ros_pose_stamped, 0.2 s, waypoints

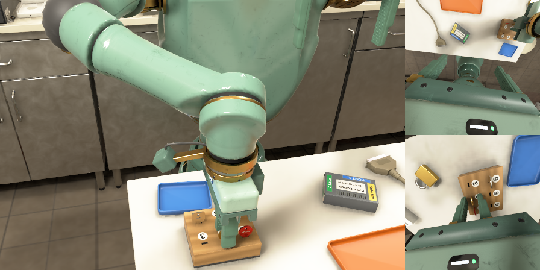R 592 -121 51, 0 0 -100, -100 -9 0, 24. L 472 55 299, 0 0 -100, 0 -100 0, 110. Camera 981 -208 489, -82 11 -56, 12 99 1
right_pose: {position: {x: 0.5918, y: -0.1212, z: 0.0508}, orientation: {x: -0.739, y: 0.674, z: 0.000, w: 0.001}}
right_gripper: {position: 0.0237}
left_pose: {position: {x: 0.4724, y: 0.0547, z: 0.2992}, orientation: {x: -1.000, y: 0.000, z: 0.001, w: 0.000}}
left_gripper: {position: 0.1100}

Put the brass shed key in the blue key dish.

right_pose: {position: {x: 0.5917, y: -0.1214, z: 0.0505}, orientation: {x: -0.739, y: 0.674, z: -0.003, w: 0.002}}
left_pose: {position: {x: 0.4721, y: 0.0549, z: 0.2993}, orientation: {x: -1.000, y: 0.000, z: 0.000, w: 0.000}}
